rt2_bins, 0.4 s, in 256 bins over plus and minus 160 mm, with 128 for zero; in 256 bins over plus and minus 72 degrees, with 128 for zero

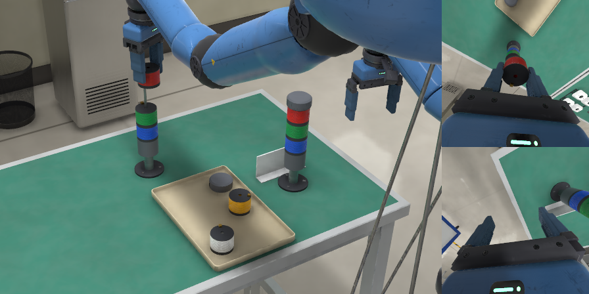R 522 -141 181, 0 0 -100, 0 100 0, 94. L 680 337 276, -1 0 -100, -60 80 0, 48. Base. Camera -734 646 1045, 79 -27 -56, -32 -95 1

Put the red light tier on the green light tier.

0 128 128 128 128 128 128 0 139 133 118 128 128 106 151 128 128 128
